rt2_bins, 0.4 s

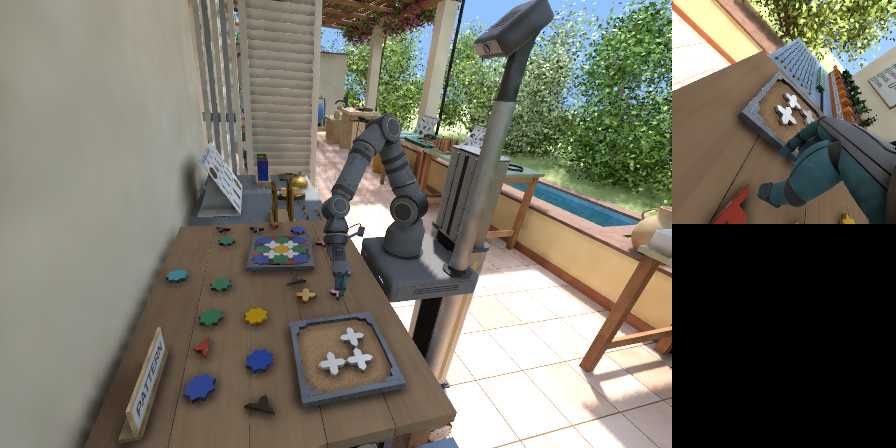R 348 222 56, 1 1 -100, 13 99 1, 24, tips 12 13 105, 12 65 105, 6 36 62. Base. Camera 548 849 561, -24 -87 -43, -97 24 7

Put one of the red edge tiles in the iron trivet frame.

0 127 103 125 127 128 97 178 128 128 128 128 128 128 128 128 128 128 128 128
